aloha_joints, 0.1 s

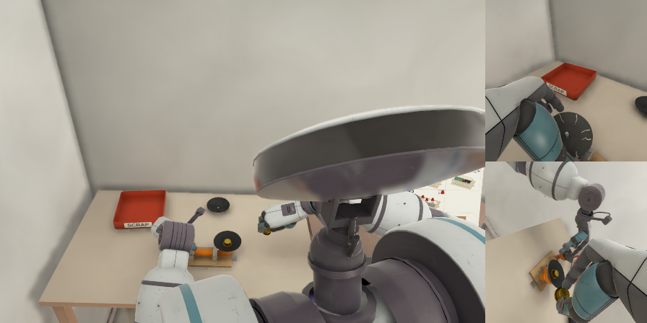R joints 51 62 -43 132 62 -46 -32, 568 -139 175, 49 6 -87, 13 98 14, 7, tips 21 39 153, 24 77 155, 9 56 79. L joints 31 13 -16 121 -3 -85 66, 685 133 96, 29 -37 -88, -79 -61 0, 70, tips 22 4 154, 22 -120 154, 8 -54 93. Torso joints 491. Base. Camera -144 243 980, 77 -30 -57, -34 -94 4
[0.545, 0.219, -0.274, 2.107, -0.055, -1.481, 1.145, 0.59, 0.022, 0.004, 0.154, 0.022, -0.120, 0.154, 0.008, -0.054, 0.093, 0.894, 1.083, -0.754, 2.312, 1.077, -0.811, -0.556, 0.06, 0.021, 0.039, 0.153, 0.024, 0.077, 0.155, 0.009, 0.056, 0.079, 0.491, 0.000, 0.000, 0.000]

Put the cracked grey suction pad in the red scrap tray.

[0.544, 0.218, -0.273, 2.094, -0.055, -1.466, 1.145, 0.56, 0.022, 0.001, 0.154, 0.022, -0.115, 0.154, 0.008, -0.054, 0.093, 0.894, 1.083, -0.754, 2.312, 1.077, -0.811, -0.556, 0.00, 0.022, 0.051, 0.150, 0.025, 0.066, 0.152, 0.009, 0.056, 0.079, 0.491, 0.000, 0.000, 0.000]
